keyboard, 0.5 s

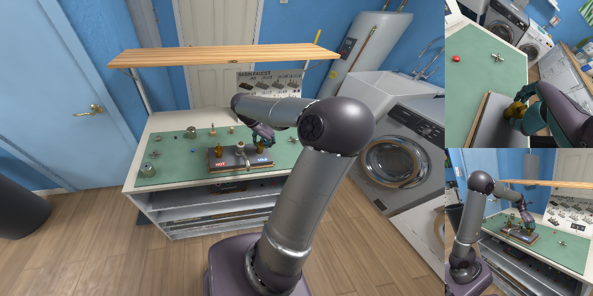R 182 485 497, 0 100 2, 99 1 -16, 33, tips 14 23 124, 24 69 125, 6 71 125, -10 43 56, -22 42 51. Base. Head -7 46. Camera 580, 0 72 70, 100 0 0

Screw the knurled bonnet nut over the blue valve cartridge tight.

> e2 x15 thumb -1 -8 3 index 0 5 1 middle 1 4 1
